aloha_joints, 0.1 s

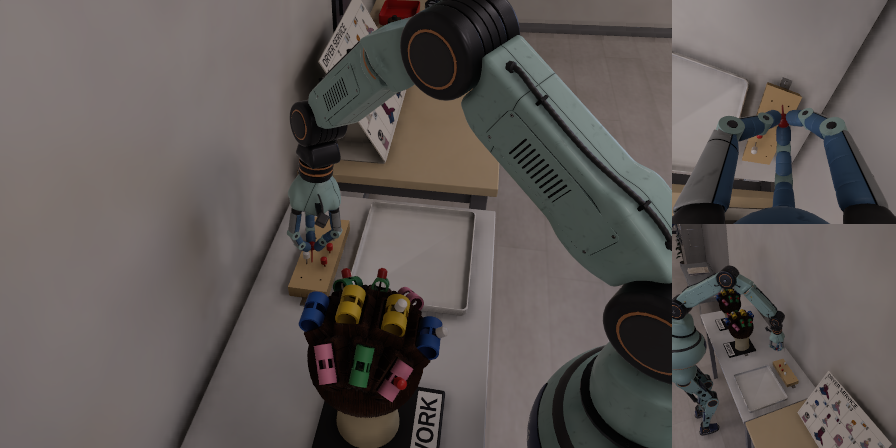R joints 34 45 86 16 45 -38, 495 -293 108, 10 11 -99, 99 -13 8, 7, tips 0 -12 145, 10 6 146, -10 5 145. Torso joints 307. Base. Camera 223 491 867, 21 -73 -65, -97 -23 -5
[0.588, 0.778, 1.493, 0.286, 0.791, -0.658, 0.05, 0.000, -0.012, 0.145, 0.010, 0.006, 0.146, -0.010, 0.005, 0.145, 0.307, 0.000, 0.000, 0.000]

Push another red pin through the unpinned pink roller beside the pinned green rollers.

[0.654, 0.665, 1.643, 0.457, 0.811, -0.758, 0.05, 0.000, 0.005, 0.135, -0.012, -0.008, 0.129, 0.013, -0.007, 0.129, 0.307, 0.000, 0.000, 0.000]
